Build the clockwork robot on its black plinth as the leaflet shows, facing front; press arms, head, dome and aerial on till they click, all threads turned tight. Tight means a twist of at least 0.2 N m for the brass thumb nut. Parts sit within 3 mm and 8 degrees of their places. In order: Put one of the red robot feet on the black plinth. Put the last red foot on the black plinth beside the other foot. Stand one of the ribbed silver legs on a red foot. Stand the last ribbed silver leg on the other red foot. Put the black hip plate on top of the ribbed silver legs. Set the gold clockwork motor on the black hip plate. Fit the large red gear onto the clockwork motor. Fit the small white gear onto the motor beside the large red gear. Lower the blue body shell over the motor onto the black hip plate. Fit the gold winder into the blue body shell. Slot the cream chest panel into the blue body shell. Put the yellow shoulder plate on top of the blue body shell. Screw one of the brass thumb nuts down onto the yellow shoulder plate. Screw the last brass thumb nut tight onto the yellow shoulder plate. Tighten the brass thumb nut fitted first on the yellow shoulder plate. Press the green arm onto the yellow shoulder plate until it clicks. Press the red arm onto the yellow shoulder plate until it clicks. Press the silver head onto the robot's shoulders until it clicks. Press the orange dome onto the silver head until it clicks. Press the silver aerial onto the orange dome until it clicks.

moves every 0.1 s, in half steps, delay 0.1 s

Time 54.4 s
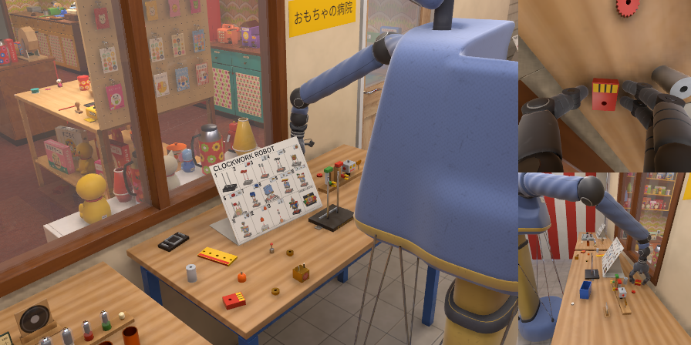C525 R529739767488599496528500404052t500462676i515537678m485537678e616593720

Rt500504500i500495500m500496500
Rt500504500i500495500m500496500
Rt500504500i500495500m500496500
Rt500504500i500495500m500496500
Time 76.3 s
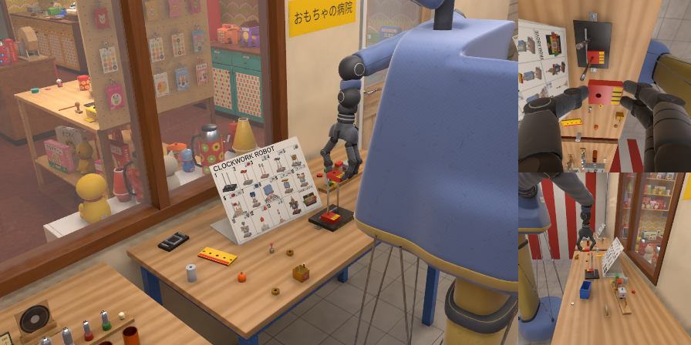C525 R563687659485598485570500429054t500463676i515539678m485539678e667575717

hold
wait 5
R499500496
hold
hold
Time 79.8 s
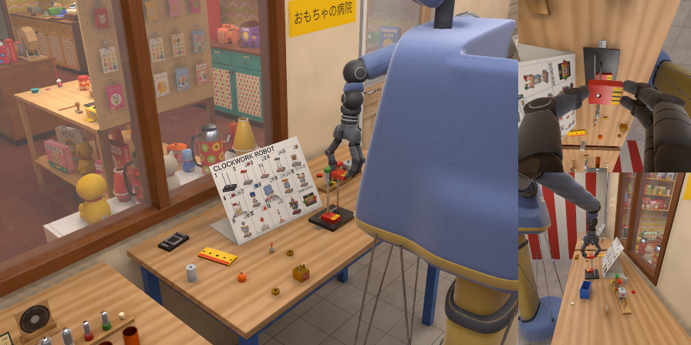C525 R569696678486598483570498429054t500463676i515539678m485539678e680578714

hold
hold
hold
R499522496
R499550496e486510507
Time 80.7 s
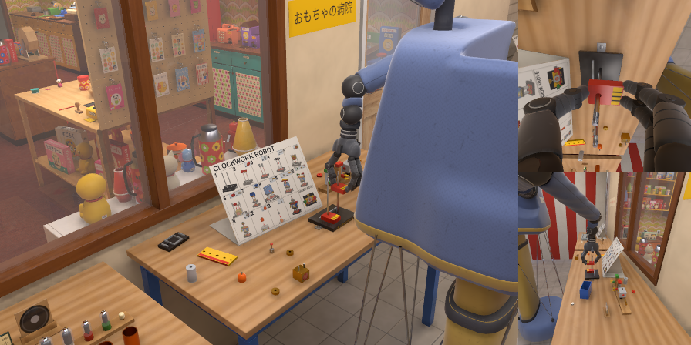C525 R569715678486598483570498429054t500463676i515539678m485539678e673585716

R497584493e476532505
R497568493t500521495i500481496m500480495e479526504
R497548493
R498530491
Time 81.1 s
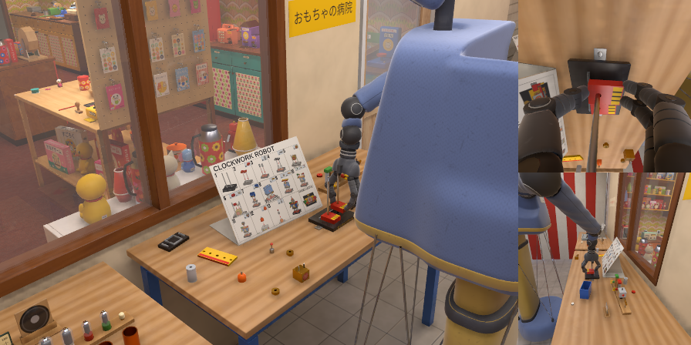C525 R569731678486598483570498429054t500463676i515539678m485539678e669590717

R497516493
R495506493
hold
hold
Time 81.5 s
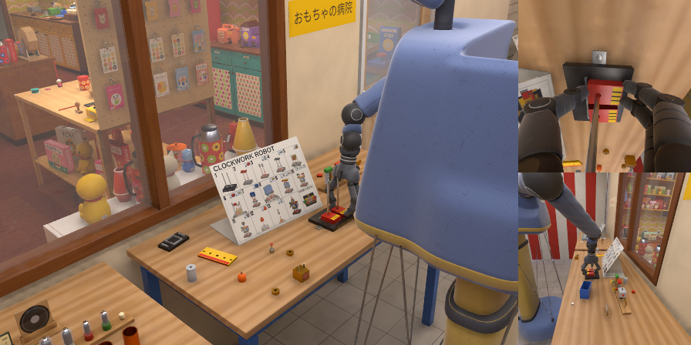C525 R569735678486598484570498429054t500462676i515539678m485538678e668592717

R500500498500500500500
hold
hold
hold
R500500498
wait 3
Rt500521495i500483496m500482496
R499500496t500510498i500492498m500491498
R495500493t500499500i500500501m500501500
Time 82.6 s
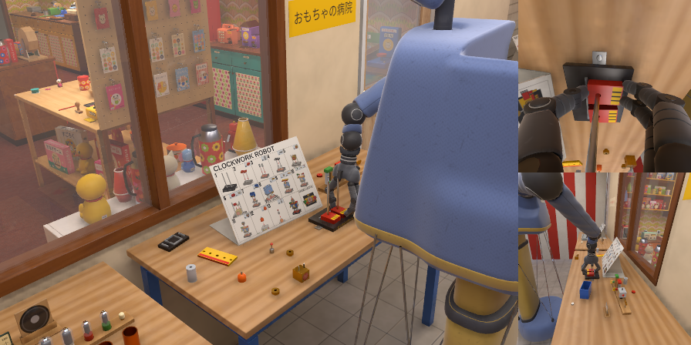C525 R569735678486598483570498429054t500462677i515539678m485538678e668592717

R495500493t500499500i500502500m500502500
Rt500498500i500503500m500503500
R499500496500498500500t500497500i500503500m500504500
Rt500490500i500508500m500508500
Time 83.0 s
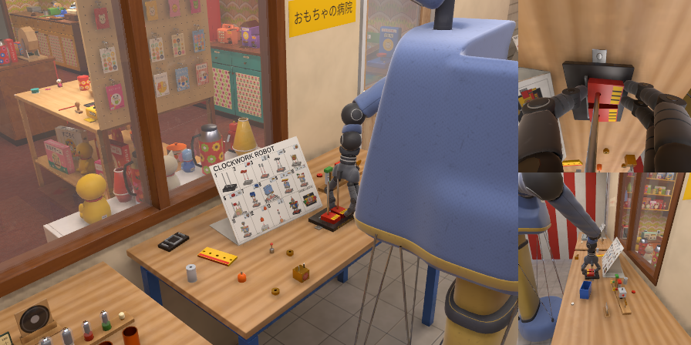C525 R569735678485597483570498429059t500459677i515542678m485541678e668592717

Rt500486500i500511500m500511500
Rt500490500
hold
Ri500501500
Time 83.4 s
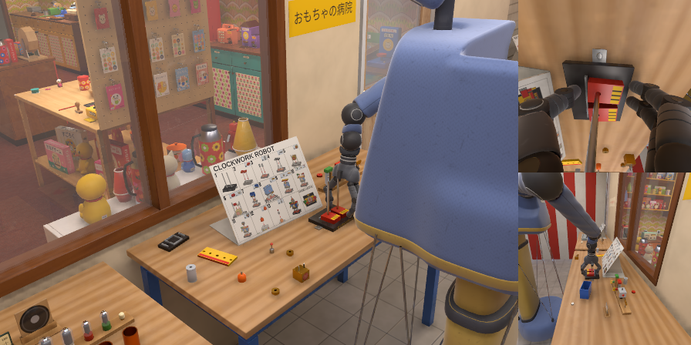C525 R569735678485597483571498429083t500446677i515552678m485552678e668592717

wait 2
R504476501t500505500i500495500m500495500
R508446508t500512500i500488500m500488500
R513414515500498498500t500512500i500488500m500488500
R515390516500496498500t500512500i500488500m500488500e552456487
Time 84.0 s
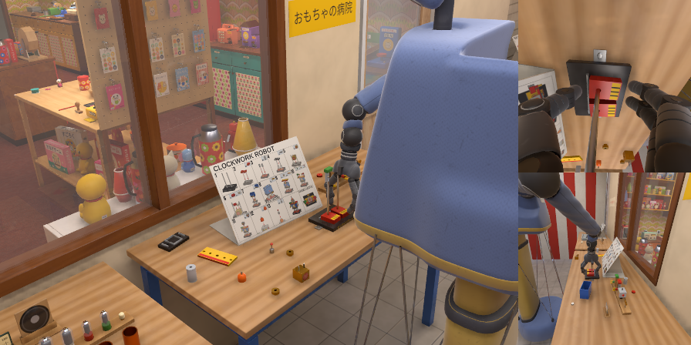C525 R570726679485597483571498429068t500454677i515545678m485545678e675587715

R515378516500494498500t500512500i500488500m500488500e552454485
R507376514500494498500t500503499i500497499m500497499e542458487
R489380502498492498500t500513497i500489498m500490498e513464495
R467388485498490498500t500501500i500499500m500499500e482460508
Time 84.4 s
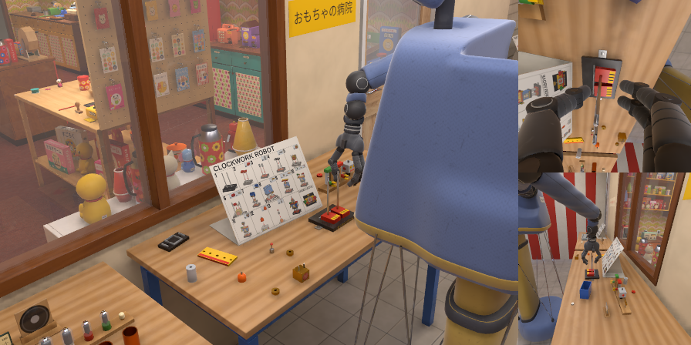C525 R572703683485597483573499432046t500465677i515534678m485534678e683580712

R439416462498492498500t500512498i500491499m500491499
R413446440500490498500t500499501i500499501m500499501
R399482429500490498500t500507499i500494499m500495499e366482534
R394506424498490500500t500496502i500502501m500502501e360488531
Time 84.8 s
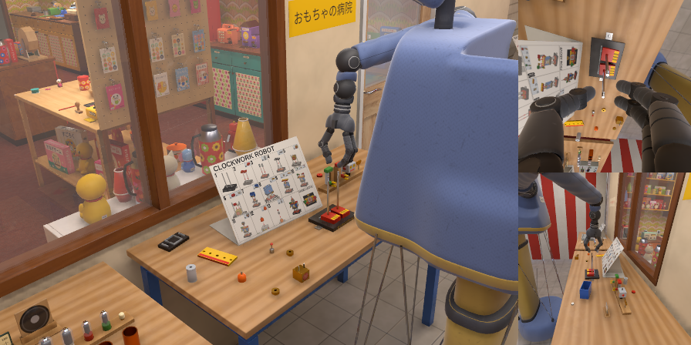C525 R557683674487597482578498438033t500473675i515528678m485528677e663572718

R394520422498488502500t500496501e358498522
R394526422498488502500m500502501e354504513
R396530422498490502500i500501500e358514504
R396528422499490504500e362518495
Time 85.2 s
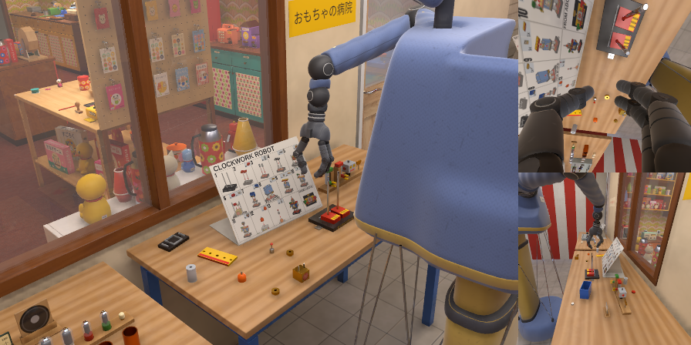C525 R533688657490597479583497444037t500469677i515529678m485529678e629572721

R396526422499488504500e365516489
R394526424499488504500e367520481
R396530422499490504500e371522474
R398530423497490503500
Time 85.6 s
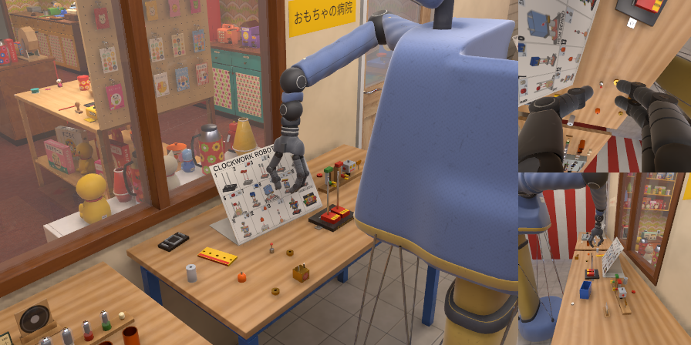C525 R510694641490597478588498452038t500469676i515529678m485529678e597576717

R396528422497490503500
R396528424499490504500e381524456
R396528424500490502500
R396528424500490502500
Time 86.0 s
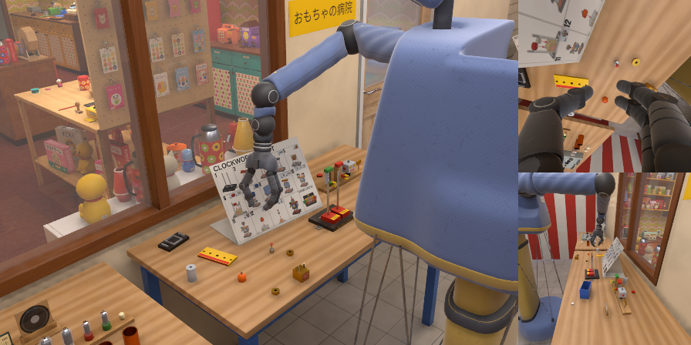C525 R490700627491597476591498458038t500469676i515529678m485529678e576580710

R396528424499490504500
R396528424499490504500e400524433
R396528424499492504500e398518425
R396528422499494504500
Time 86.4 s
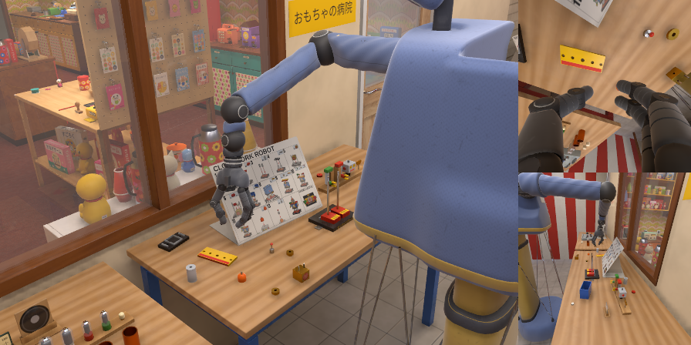C525 R466706611493596474594498466038t500469676i515529678m485529678e551586695

R400530425499494504500
R406532433501494504500
R422534444501496504500
R440538454500498502500
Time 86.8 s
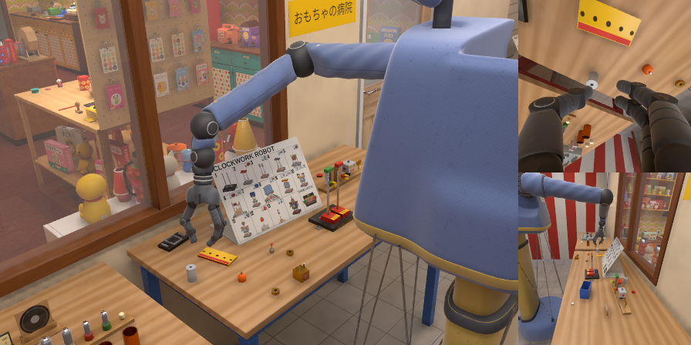C525 R441713593493596473596499472038t500469676i515529678m485529678e527593673

R463536473500498502500
R482530488
R495520497
R498508498502500502500
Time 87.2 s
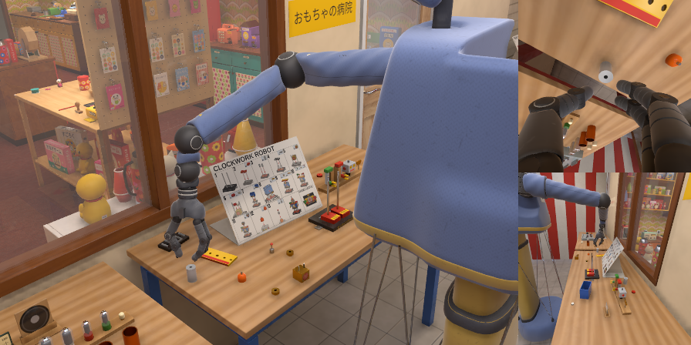C525 R434720588494596473596499473038t500469676i515529678m485529678e523597667

hold
hold
hold
hold
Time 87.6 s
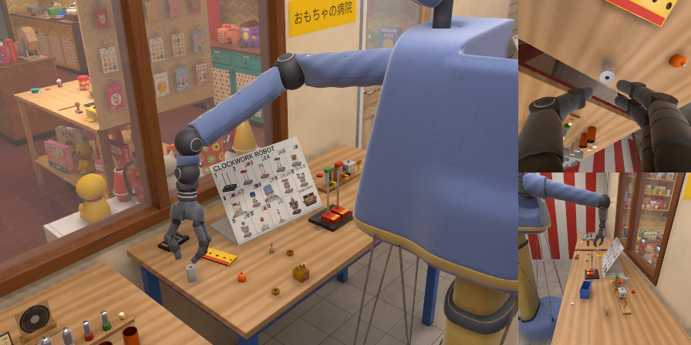C525 R434720588493596473596500473038t500469676i515529678m485529678e523597667

hold
R502502500
hold
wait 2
R502518500
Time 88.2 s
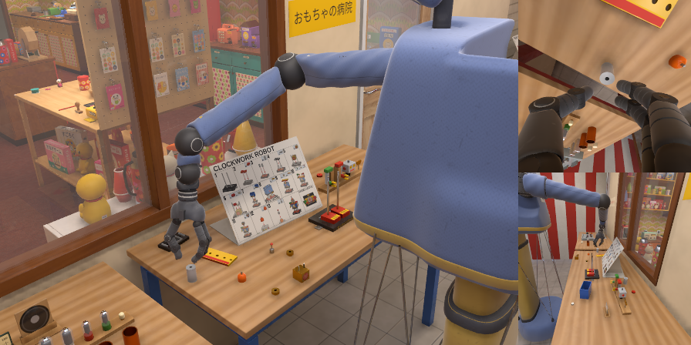C525 R434721588493596473596500473038t500469676i515529678m485529678e523598667

R505536505
R505546505e499522496
R503548503
R502538498
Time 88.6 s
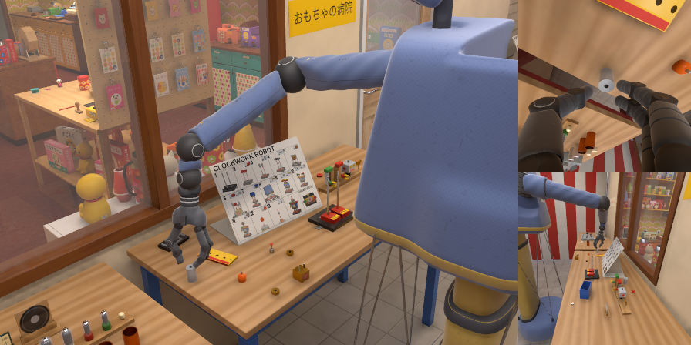C525 R435727590493596473596500473038t500469676i515529678m485529678e523601666

R502524498
R502512498
hold
R500502498
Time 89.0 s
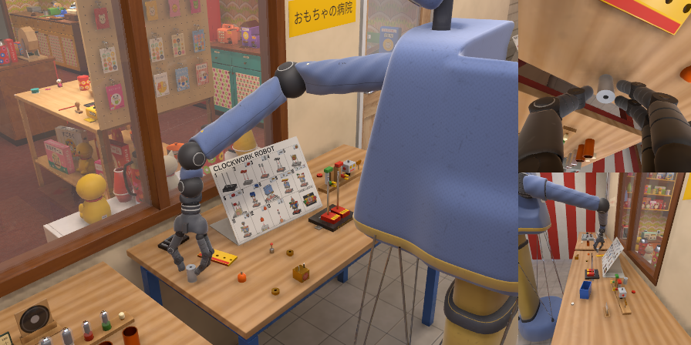C525 R435733590493596473596500473038t500469676i515529678m485529678e523604665

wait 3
Rt500505500i500495500m500495500
hold
Rt500505500i500495500m500495500
Rt500505500i500495500m500495500
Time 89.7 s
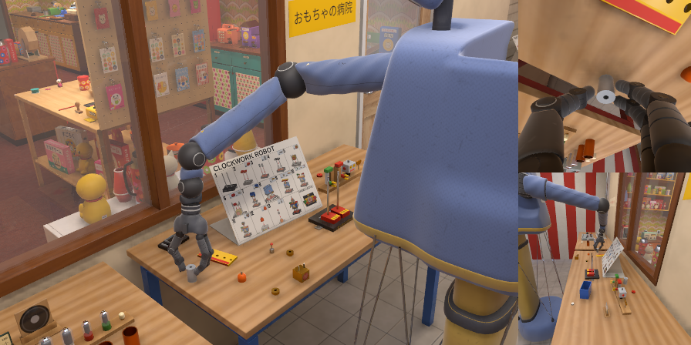C525 R435733590493596473596500473031t500473676i515526678m485526678e523605665

Rt500505500i500495500m500495500
Rt500505500i500495500m500495500
Rt500499500i500495500m500500499
Ri500499500
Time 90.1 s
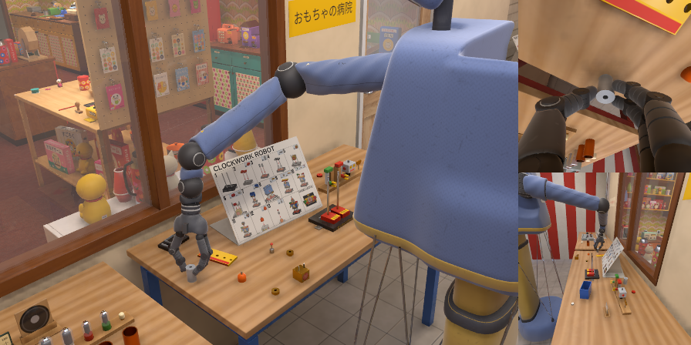C525 R435733590493596473596500473022t500477677i515520678m485523679e523605665

Rt500509497i500495498m500492498
Rt500518493i500490496m500487496
Rm500487496
Rt500515494i500490496
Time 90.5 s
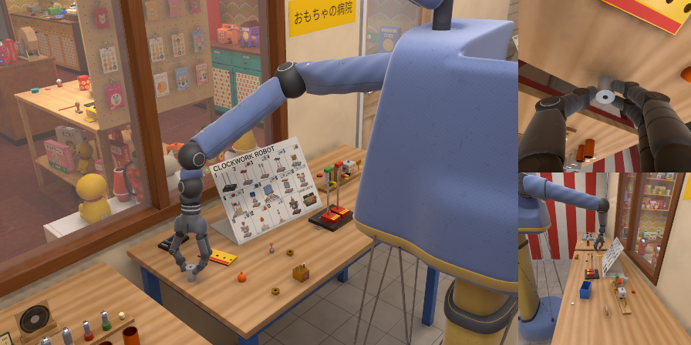C525 R435733590493596473596500473019t500478676i515519678m485522678e523605665

Rt500514495
hold
hold
R500474498
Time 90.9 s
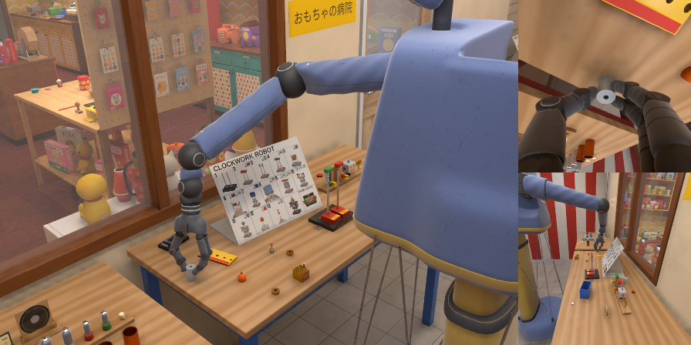C525 R435733590493596473596500473019t500478676i515519678m485521678e523605665

R506448501
R527436518500504500500t500515495i500489496m500487496
R550436533500508500500
R575442551500512500500
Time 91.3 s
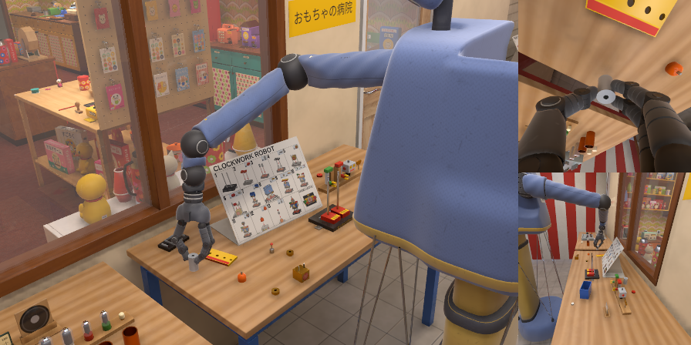C525 R441720594491596474595500470019t500479676i515519678m485521678e529597674

R592448565502514498500t500517493i500487495m500486495e581458587
R602458569500516498500t500519492i500485494m500484494e586462584
R602460569500518498500t500520491m500483494e595468582
R604462570501518496500e602478577
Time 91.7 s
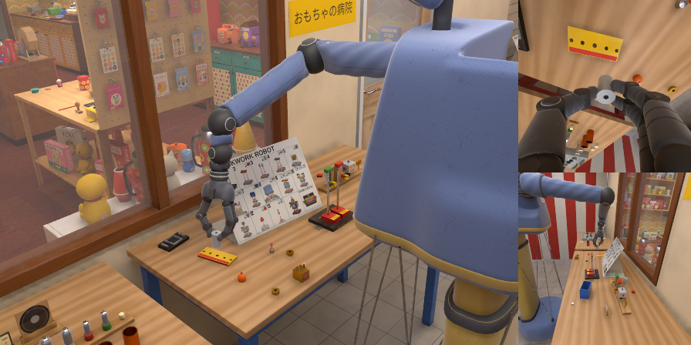C525 R459711606488596476592501460018t500479676i515519678m485521678e543590689

R602460569501520496500t500520492e607478572
R602460569500522498500e610470567
R602462569500522498500
R602462567501522496500
